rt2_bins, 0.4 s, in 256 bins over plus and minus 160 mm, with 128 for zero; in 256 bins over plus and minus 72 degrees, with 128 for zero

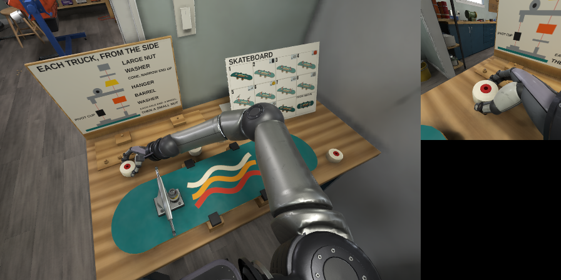R 545 85 47, -18 68 -71, 97 26 0, 48, tips 13 8 105, 20 68 105, 5 69 105, -8 34 49. Base. Head -25 52. Camera 120 -33 635, 56 -26 -79, -42 -91 0

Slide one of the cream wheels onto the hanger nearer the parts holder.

0 127 127 142 127 126 129 151 128 128 128 128 128 128 128 128 128 128 130 126 128 128 128 128 128
